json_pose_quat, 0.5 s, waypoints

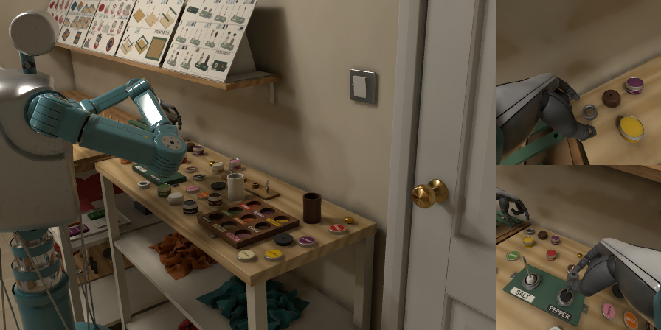R 466 -14 170, -4 44 -90, 100 0 -5, 9, tips 15 30 124, 15 63 125, 6 45 64. L 655 326 84, -1 -39 -92, -100 0 1, 42, tips 15 -7 124, 15 -86 125, 6 -43 74. Base. Camera -211 -1596 656, 51 79 -34, 83 -55 -4
{"right": {"position": [0.466, -0.014, 0.170], "rotation": [0.175, -0.692, -0.686, -0.142], "gripper": 0.009, "thumb": [0.015, 0.030, 0.124], "index": [0.015, 0.063, 0.125], "middle": [0.006, 0.045, 0.064]}, "left": {"position": [0.655, 0.326, 0.084], "rotation": [0.144, 0.693, -0.693, 0.139], "gripper": 0.042, "thumb": [0.015, -0.007, 0.124], "index": [0.015, -0.086, 0.125], "middle": [0.006, -0.043, 0.074]}, "base": [0.000, 0.000, 0.000]}

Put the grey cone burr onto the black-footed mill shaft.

{"right": {"position": [0.467, -0.015, 0.109], "gripper": 0.000, "thumb": [0.016, 0.037, 0.122], "index": [0.016, 0.056, 0.123], "middle": [0.006, 0.045, 0.063]}, "left": {"position": [0.654, 0.326, 0.083], "middle": [0.006, -0.043, 0.075]}}
